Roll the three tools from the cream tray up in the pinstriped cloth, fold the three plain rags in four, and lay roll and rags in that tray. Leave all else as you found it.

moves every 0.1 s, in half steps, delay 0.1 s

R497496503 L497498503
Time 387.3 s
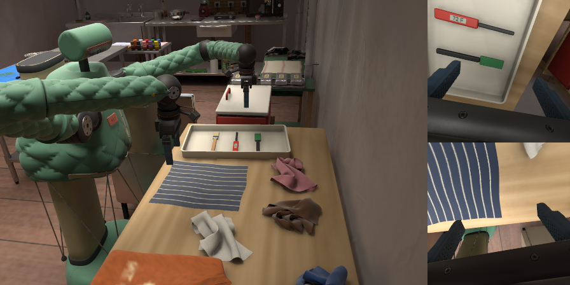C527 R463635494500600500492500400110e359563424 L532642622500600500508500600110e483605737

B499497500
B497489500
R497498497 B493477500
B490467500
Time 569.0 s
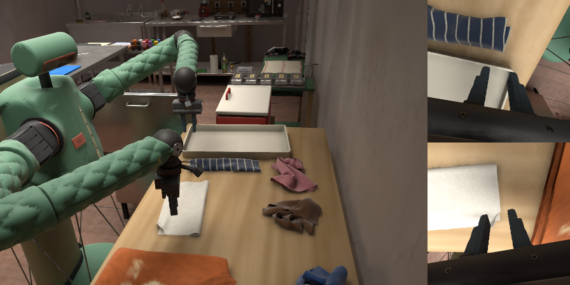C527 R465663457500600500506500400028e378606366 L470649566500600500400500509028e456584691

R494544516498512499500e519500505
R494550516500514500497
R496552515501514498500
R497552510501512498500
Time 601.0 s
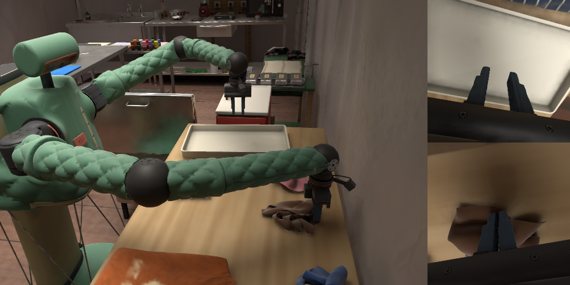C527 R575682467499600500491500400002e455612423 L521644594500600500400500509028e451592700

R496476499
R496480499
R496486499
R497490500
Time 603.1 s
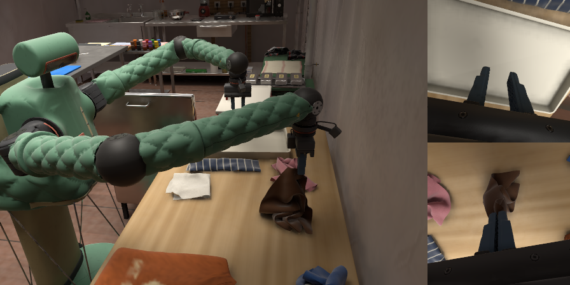C527 R559637470500600500491500400002e444590414 L521644594500600500400500509028e451592700

R455426504
R453430503
R451428503
R449428505e485476496
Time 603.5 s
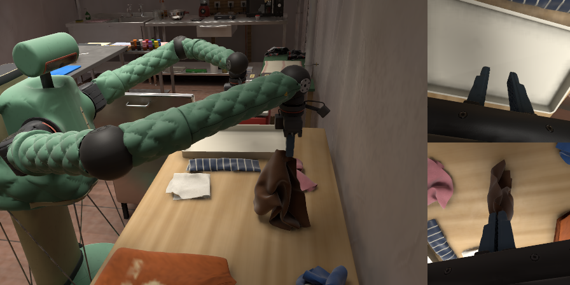C527 R549622471501600500491500400002e438584410 L521644594500600500400500509028e451592700

R449430505e483474496
R446432505e484478494
R444434505e484482494
R445436504e484482494
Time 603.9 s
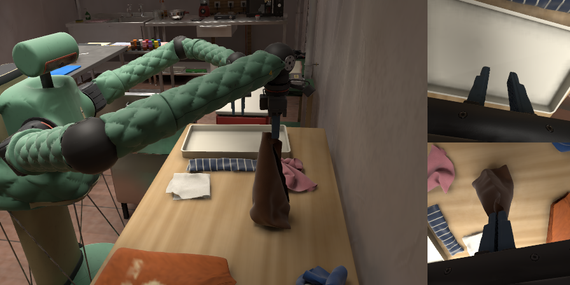C527 R538608472501600500491500400002e431578406 L521644594500600500400500509028e451592700

R442438504e482482493
R441440505e482484493
R438444506e481484492
R441450505
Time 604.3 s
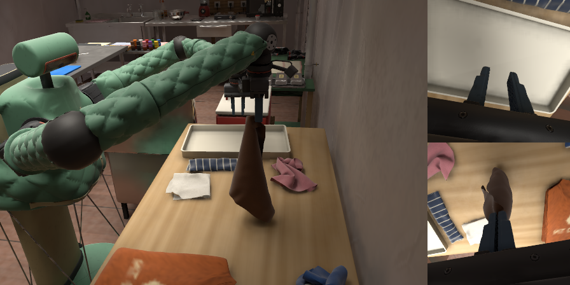C527 R525596473501600500491500400002e424573403 L521644593500600500400500509028e451592700

R449458505
R462470505
R476482504
R487490500
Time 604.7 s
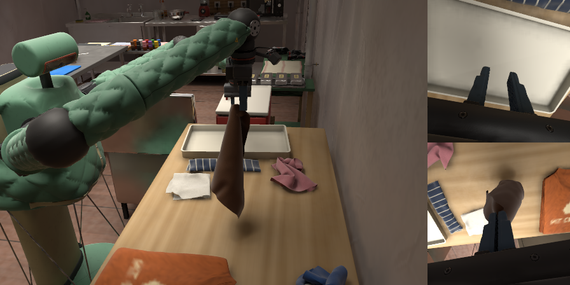C527 R517590474500600500491500400002e420571400 L521644593500600500400500509028e451592700

hold
R497496500
hold
hold
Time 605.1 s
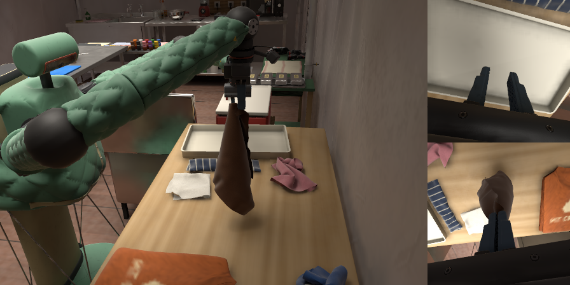C527 R517589474500600500491500400002e420571400 L521644593500600500400500509028e451592700

hold
hold
R496498502
hold
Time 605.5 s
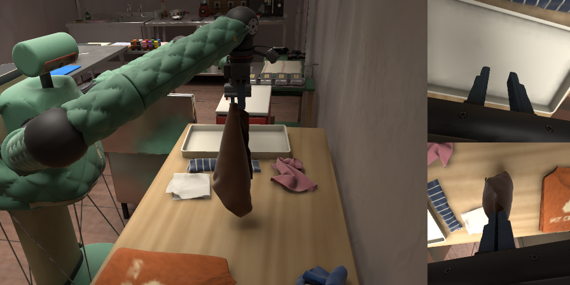C527 R517589474500600500491500400002e420571400 L521644593500600500400500509028e451592700

hold
hold
hold
hold
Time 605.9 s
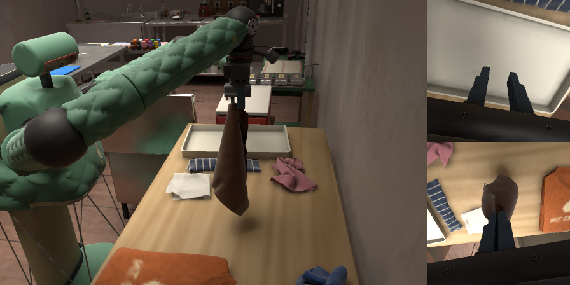C527 R517589474500600500491500400002e420571400 L521644593500600500400500509028e451592700

hold
hold
hold
hold
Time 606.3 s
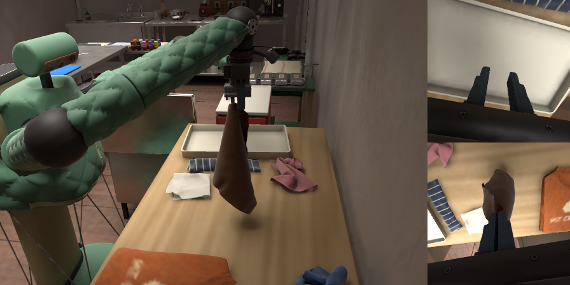C527 R517589474500600500491500400002e420571400 L521644593500600500400500509028e451592700

hold
hold
hold
hold
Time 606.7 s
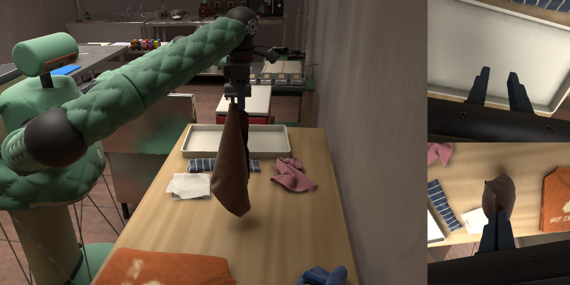C527 R517589474500600500491500400002e420571400 L521644593500600500400500509028e451592700

hold
hold
hold
hold
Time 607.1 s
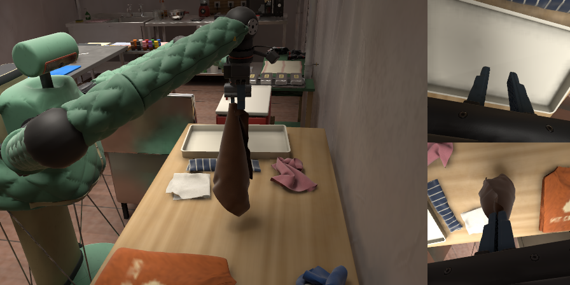C527 R517589474500600500491500400002e420571400 L521644593500600500400500509028e451592700

hold
hold
hold
hold
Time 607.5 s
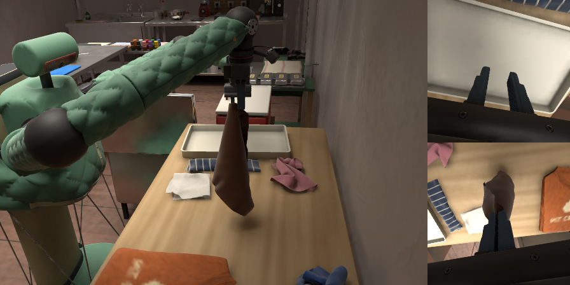C527 R517589474500600500491500400002e420571400 L521644593500600500400500509028e451592700

hold
hold
hold
hold
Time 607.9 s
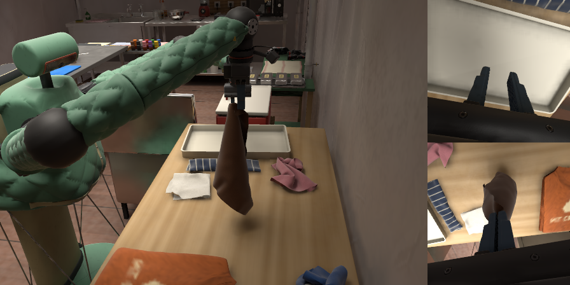C527 R517589474500600500491500400002e420571400 L521644593500600500400500509028e451592700

hold
hold
hold
hold
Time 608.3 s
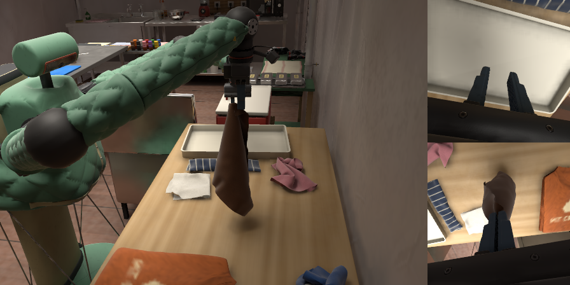C527 R517589474500600500491500400002e420571400 L521644593500600500400500509028e451592700

hold
hold
hold
hold
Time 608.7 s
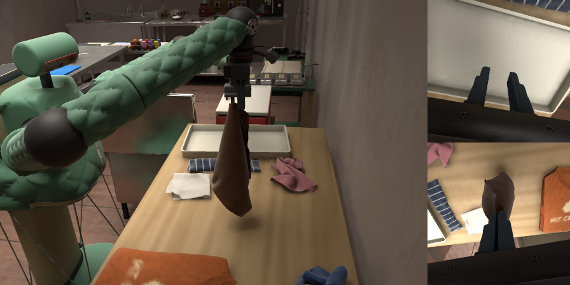C527 R517589474500600500491500400002e420571400 L521644593500600500400500509028e451592700

hold
hold
hold
hold
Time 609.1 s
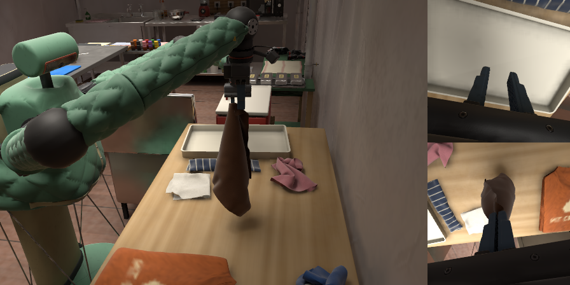C527 R517589474500600500491500400002e420571400 L521644593500600500400500509028e451592700

hold
hold
hold
hold
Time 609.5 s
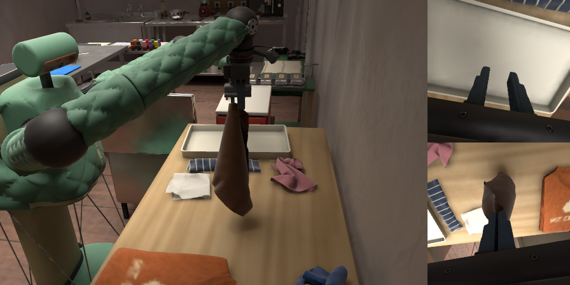C527 R517589474500600500491500400002e420571400 L521644593500600500400500509028e451592700

hold
hold
hold
hold
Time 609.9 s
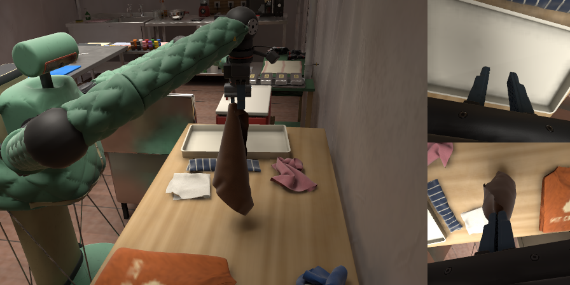C527 R517589474500600500491500400002e420571400 L521644593500600500400500509028e451592700

hold
L498496493497500500500
L500496484493500502500
L503496469485500506500
L504494454476500506500
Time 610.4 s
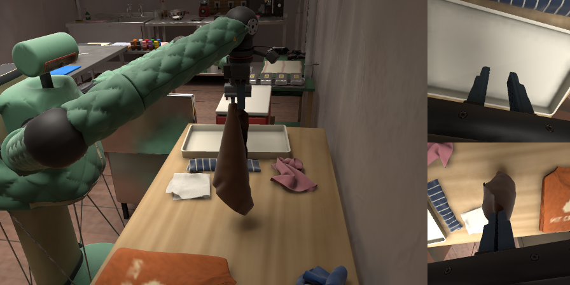C527 R517589474500600500491500400002e420571400 L521644592500600497400500509028e452592700

L505492441471500507500
L505490434468500507503
L507488433467500509500e525532479
R497496500 L508490431464500509500e526534478
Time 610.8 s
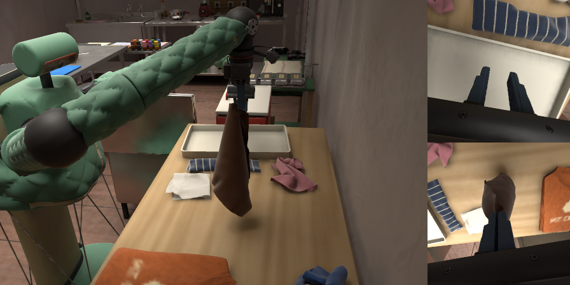C527 R517589474500600500491500400002e420571400 L522642578493597475401495509031e456599697

L508490431464500509500
L506488430464500509500
L508488434467500509500
L507488433464500509500
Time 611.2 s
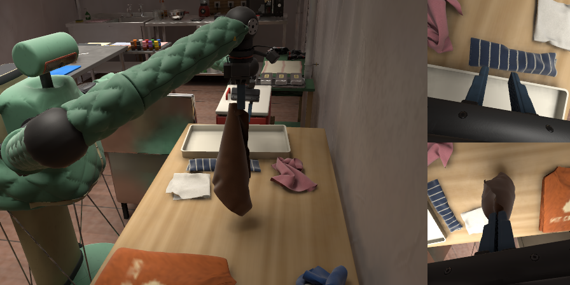C527 R517589474500600500491500400002e420571400 L524641565487588454401492511031e459604694

L507486433464500509500
L507486433465500507500e526552472
L507486433465500507500e526552469
L508486434465498510503e528556463
